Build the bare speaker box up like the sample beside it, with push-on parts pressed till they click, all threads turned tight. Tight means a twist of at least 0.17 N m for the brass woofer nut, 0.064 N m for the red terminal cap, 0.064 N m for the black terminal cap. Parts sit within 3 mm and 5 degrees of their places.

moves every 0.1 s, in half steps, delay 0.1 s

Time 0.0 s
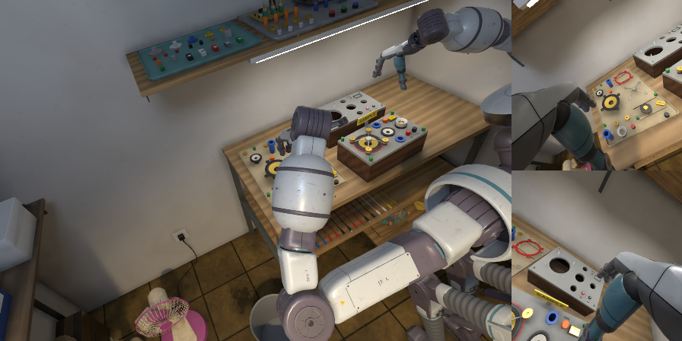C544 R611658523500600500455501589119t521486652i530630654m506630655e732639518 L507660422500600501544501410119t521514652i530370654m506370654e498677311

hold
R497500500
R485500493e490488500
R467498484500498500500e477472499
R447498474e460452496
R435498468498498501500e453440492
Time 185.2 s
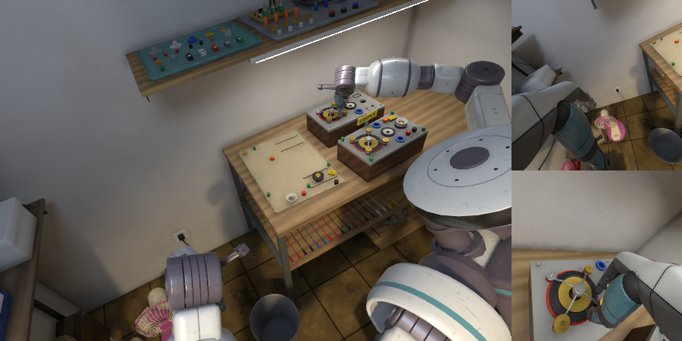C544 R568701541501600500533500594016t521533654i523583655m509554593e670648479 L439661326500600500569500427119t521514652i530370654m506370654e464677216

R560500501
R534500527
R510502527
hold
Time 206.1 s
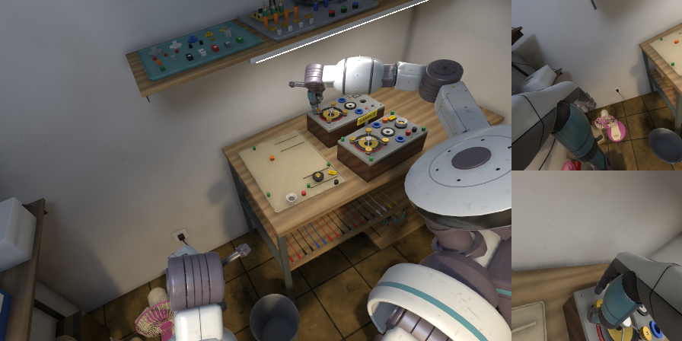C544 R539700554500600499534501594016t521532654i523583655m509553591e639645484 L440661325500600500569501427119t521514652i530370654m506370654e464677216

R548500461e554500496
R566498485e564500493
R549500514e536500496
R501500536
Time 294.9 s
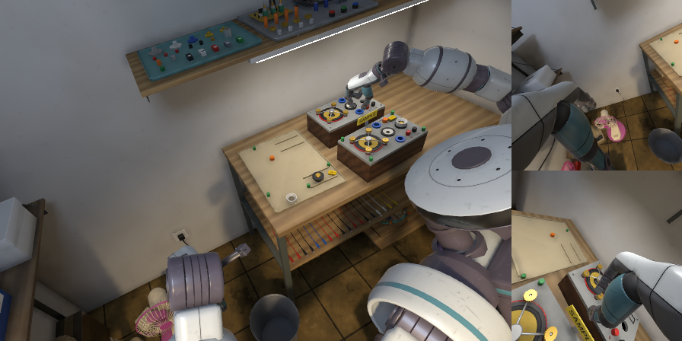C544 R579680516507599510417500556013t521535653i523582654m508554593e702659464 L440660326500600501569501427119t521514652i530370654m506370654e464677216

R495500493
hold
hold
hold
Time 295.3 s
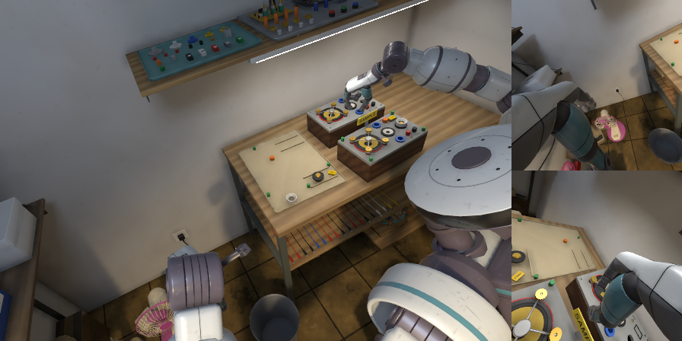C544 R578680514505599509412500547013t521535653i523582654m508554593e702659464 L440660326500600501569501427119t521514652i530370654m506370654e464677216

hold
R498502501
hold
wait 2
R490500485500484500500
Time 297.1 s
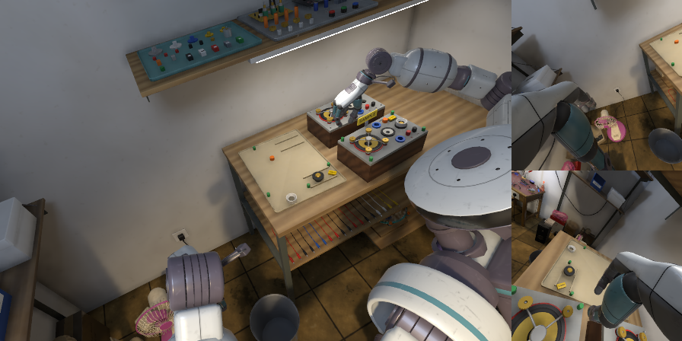C544 R562683495498600506404500473013t521535653i523582654m508554593e691657471 L440660326500600501569501427119t521514652i530370654m506370654e464677216

R471518467496462498500
R471520467496462498500
R473524465496462498500e458494520
R473526465496462498500
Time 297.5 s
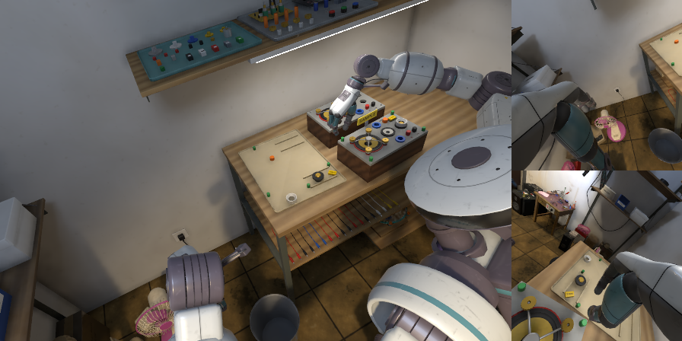C544 R556687488498600503415500447013t521535653i523582654m508554593e682658475 L440660326500600500569501427119t521514652i530370654m506370654e464677216

R471530467499462498500
R470538468499462498500
R472546468498462497500
R472560468498462497500
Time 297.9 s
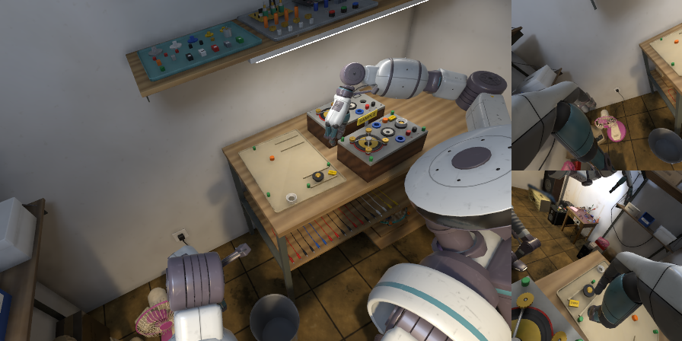C544 R550693480498600501433500426013t521535653i523582654m508554593e672658479 L440660326499600501569501427119t521514652i530370654m506370654e464677216

R472578468498464497500e450518516
R481594477499474498500e464524511
R488598487500484500500e482530506
R497584495e492528503
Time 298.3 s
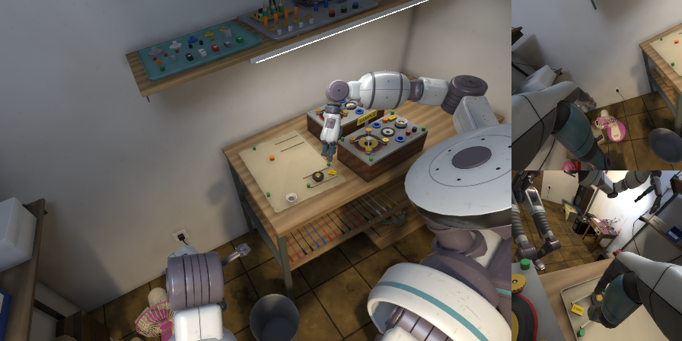C544 R544709474500600500454500411013t521535653i523582654m508554593e662662483 L440660326500600501569501427119t521514652i530370654m506370654e464677216

R499556498
R503530500500500500500
R500508500
hold
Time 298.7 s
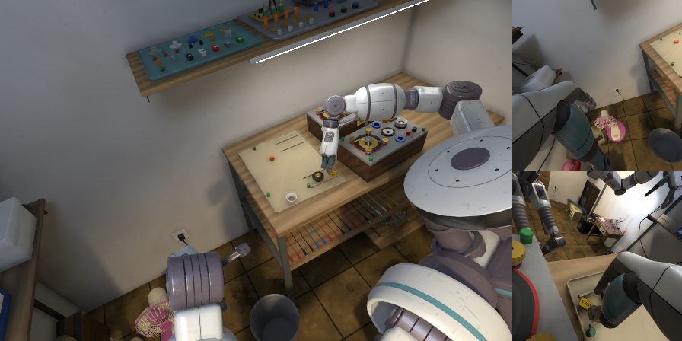C544 R544723473500600500456500410013t521535653i523582654m508554593e661667483 L440660326500600501569501427119t521514652i530370654m506370654e464677216

hold
R500514503
R501528504
R501534504500498500500
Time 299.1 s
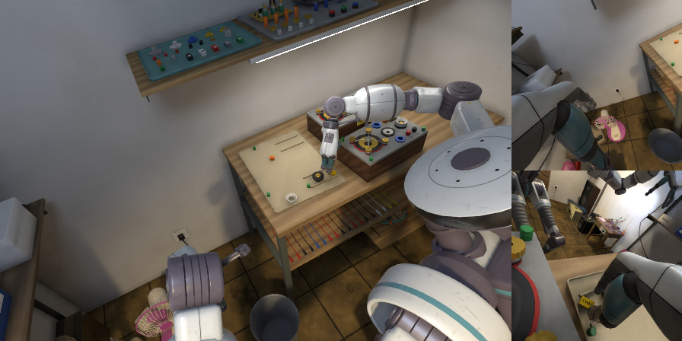C544 R544725473500600500456500410013t521535653i523582654m508554593e661667483 L440660325500600501569501427119t521514652i530370654m506370654e464677216

R501528502
R499518498
hold
R500500500i499501500
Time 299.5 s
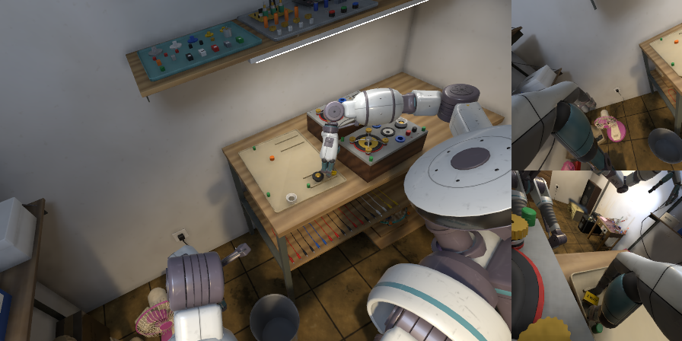C544 R544729474500600500457500410013t521535653i523582654m508554593e661670483 L440660326500600501569501427119t521514652i530370654m506370654e464677216

Rt500504500i500498500m500500499
Rt501507499i501495499m500499496
hold
R500494500t500505499i500495499m500500496
R500488500i500497500m501500496
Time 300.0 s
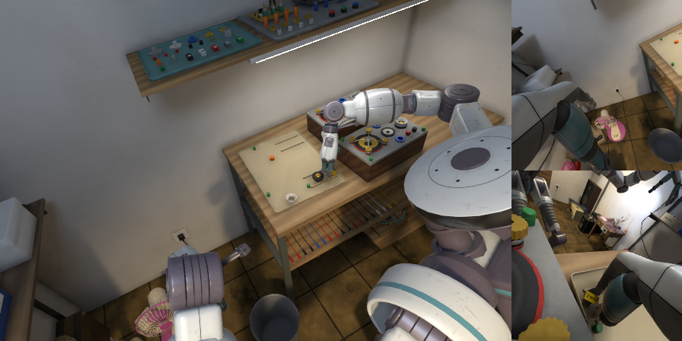C544 R544729474500600500457500410006t522540652i524578654m508554590e661670483 L440660326500600501569501427119t521514652i530370654m506370654e464677216

R500482500m501500496
R500478500t500504499m500500496e500486500
R500472500i501496499m500500496
R500470500t501505499m500500496
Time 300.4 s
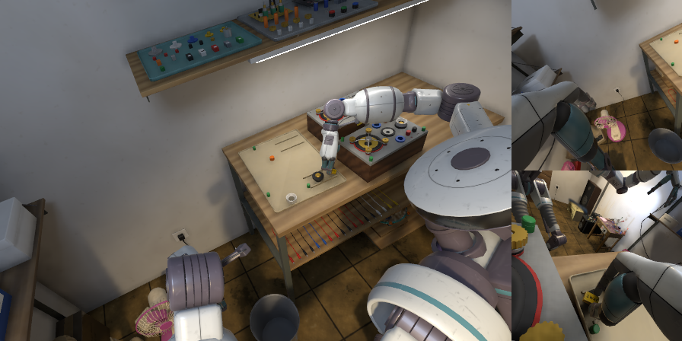C544 R544726474500600500457500410005t521540652i524577654m509554585e661668483 L440660326500600501569501427119t521514652i530370654m506370654e464677216

R500482500m500500496
Ri500496499m500501497
R500500500m500501498
Rm500502498
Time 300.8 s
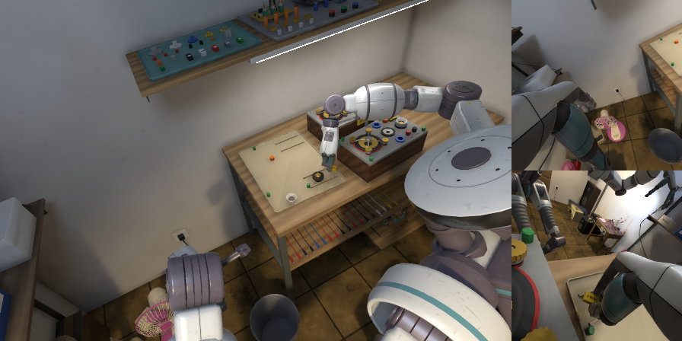C544 R544722474500600500457500410004t522541652i524577654m509554580e661667483 L440660326500600501569501427119t521514652i530370654m506370654e464677216

R500496500
R500474500
R501448502500502500500
R506422508500506500500e506474498
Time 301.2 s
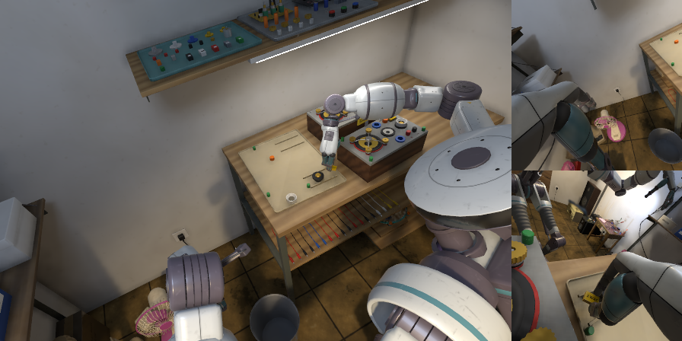C544 R544720474500600500457500410005t522541652i524577654m509556578e661666483 L440660326500600501569501427119t521514652i530370654m506370654e464677216

R511406519499512498500e512466496
R517402534499522498500e520466493
R524412547500530500500e532474490
R530430555500534500500e540478486
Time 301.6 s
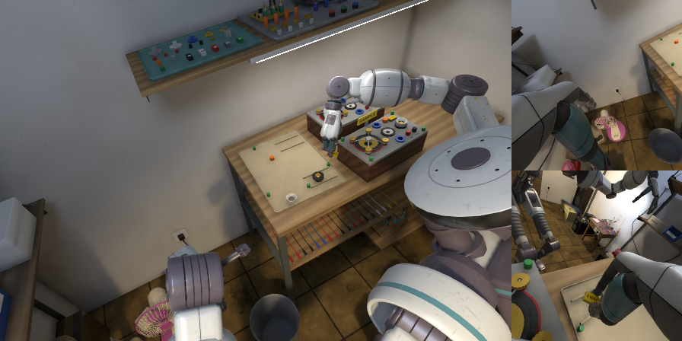C544 R546701478501600500449500414005t522541652i524577654m509556578e663660482 L440660325500600501569501427119t521514652i530370654m506370654e464677216

R533446560500536500500
R531456561500538500500
R531468561500538500500
R531474561502536499500
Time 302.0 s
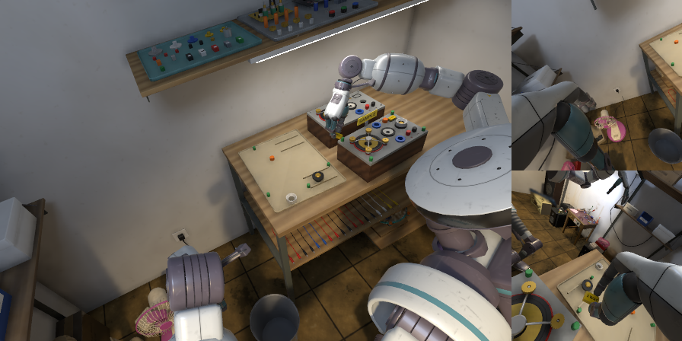C544 R553689490501600499428500430005t522541652i524577654m509556578e672657479 L440660326500600501569501427119t521514652i530370654m506370654e464677216

R531478561502538499500
R530482559500538500500e534494486
R531488561500538500500e532494487
R531490561503536500500e531498488
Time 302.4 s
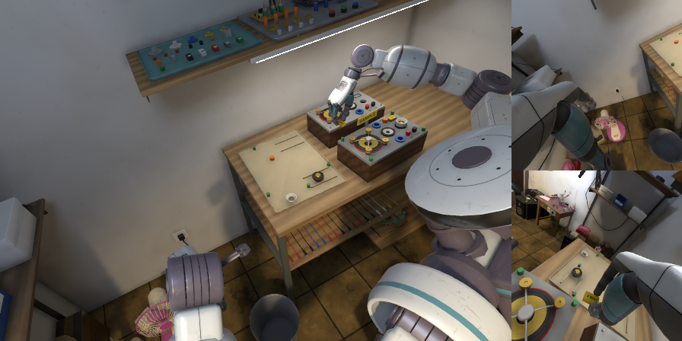C544 R559684503501600499412500453005t522541652i524577654m509556578e679656477 L440660326500600501569501427119t521514652i530370654m506370654e464677216

R531494561503536500500e527502486
R530494559500538500500e525502487
R531496561500538500500e523502488
R531498561502538499500e522502489
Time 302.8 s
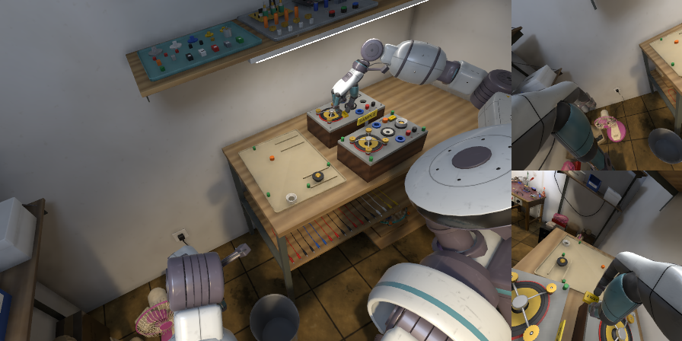C544 R566682516501600498402500479005t522541652i524577654m509556578e684656474 L440660326500600501569501427119t521514652i530370654m506370654e464677216

R531500561502538499500e521500488
R532504558502536499500
R530506559503536500500
R530506559501538502500
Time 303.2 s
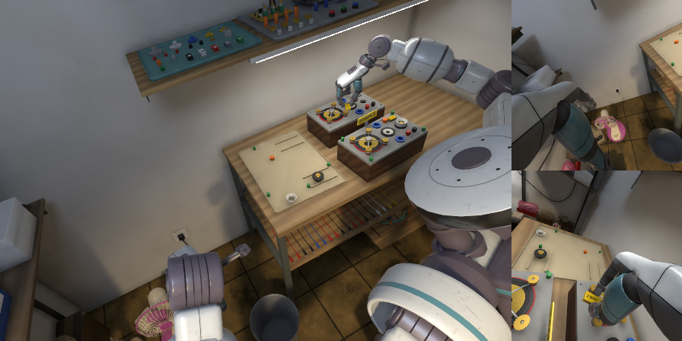C544 R573682529501600498400501506005t522541652i524577654m509556578e688656472 L440660326500600501569501427119t521514652i530370654m506370654e464677216

R531506561500538500500
R531508561502538499500
R531510561502538499500
R530512559502536499500
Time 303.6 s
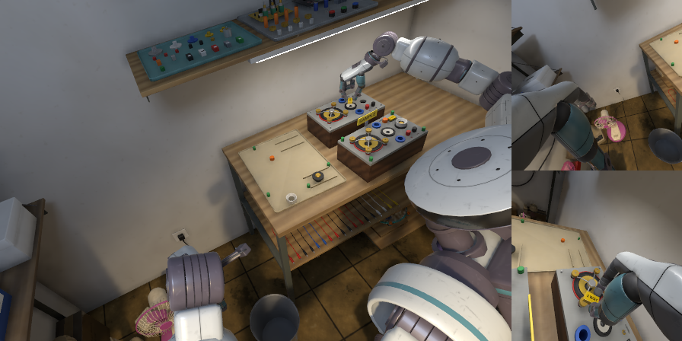C544 R579684542500600498406501533005t522541652i524577654m509556578e690657471 L440660326500600501569501427119t521514652i530370654m506370654e464677216

R530512559502536499500e504498495
R530516559502538499500e500494497
R531516561503538500500
R530518559503538500500
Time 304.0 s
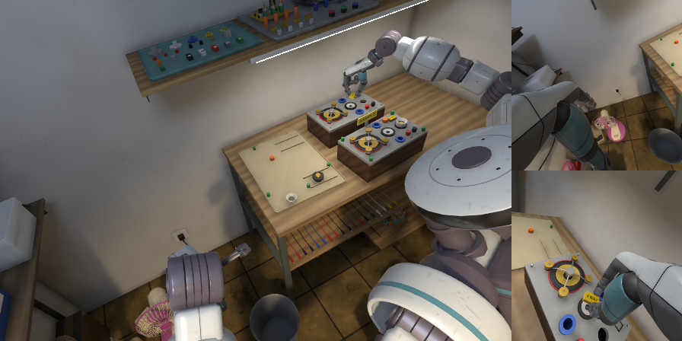C544 R586686555500600497418502558005t522541652i524577654m509556578e691657471 L440660326500600501569501427119t521514652i530370654m506370654e464677216

R530520559502538499500
R529522561502536499500
R529526561500536500500
R530530559500536500500
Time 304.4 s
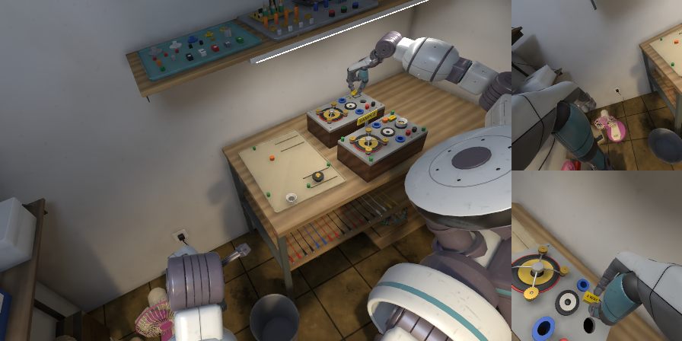C544 R592690568499600498437501578005t522541652i524577654m509556578e690657471 L440660326500600501569501427119t521514652i530370654m506370654e464677216

R530534555502534499500e487500509
R520540538502524499500e492500506
R507538520502514499500e497502502
R502526506
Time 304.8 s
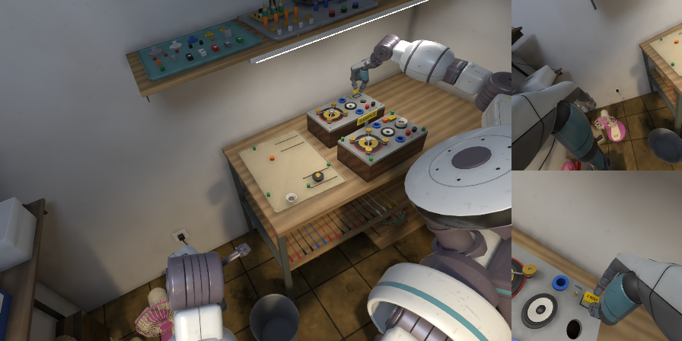C544 R598697579499600497457502590005t522541652i524577654m509556578e687658473 L440660326500600501569501427119t521514652i530370654m506370654e464677216

hold
R500500500
hold
R500502500t500505499i501494499
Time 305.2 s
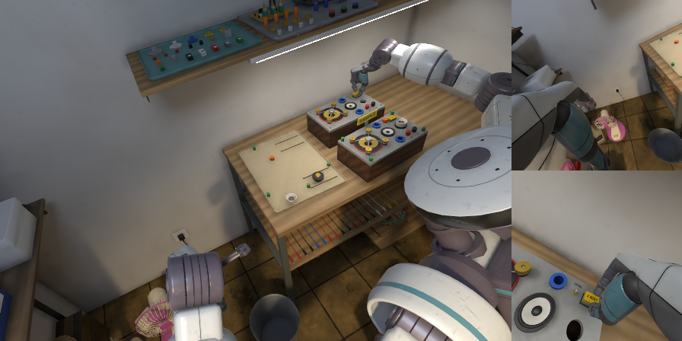C544 R598700580499600498459501591005t522541652i524577654m509556578e687658473 L440660326500600501569501427119t521514652i530370654m506370654e464677216

R502506499504502499500t500506499i501493499
R503508498508504501500i501493498
R503508498t501507498i501492498
R502508499t501508498
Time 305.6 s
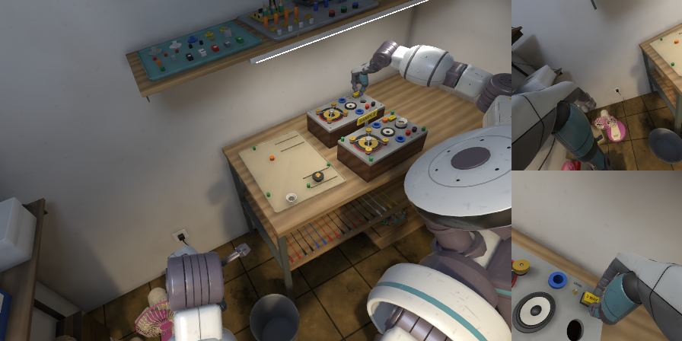C544 R599702580499600502461498592005t521541653i524576654m509556578e688659472 L440660326500600501569501427119t521514652i530370654m506370654e464677216

hold
R500504500
R500502500
hold
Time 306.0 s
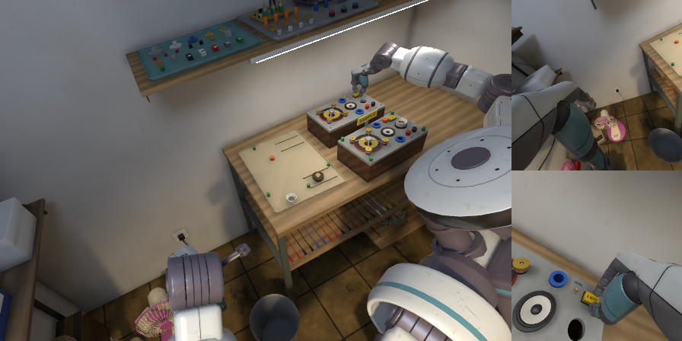C544 R599702580498600502461498592005t522541653i524576654m509556578e689659472 L440660326500600501569501427119t521514652i530370654m506370654e464677216

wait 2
Rt501504499i501496499
Rt500501500i500500501
Rt500499500i500501500
Rt500499500
Rt500499500i500501499
